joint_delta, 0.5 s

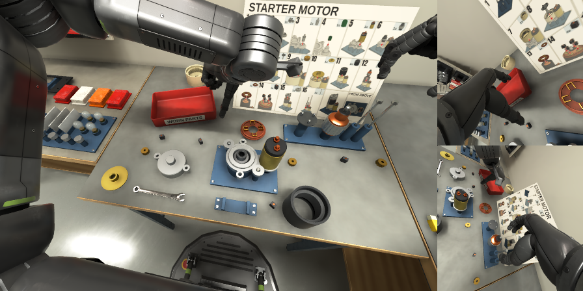R joints 114 67 -75 101 113 -82 -15, 460 -272 1064, 0 0 -100, 57 83 0, 62, tips 15 8 124, 23 85 125, 6 86 125, -10 40 66, -21 39 59. L joints 126 15 -112 105 77 -96 100, 501 85 939, -4 29 -96, -93 -35 -7, 96, tips 15 10 124, 23 -102 126, 6 -103 125, -10 -40 66, -21 -39 60. Torso joints 196. Base. Camera 140 12 1266, 53 12 -84, 17 -98 -3

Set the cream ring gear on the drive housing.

R499501500500500500499500t500500500i500500500m499500500r500500500l501500499 L454544490282465558416500t500499501i500499500m500500500r500500500l500500500 B500500500
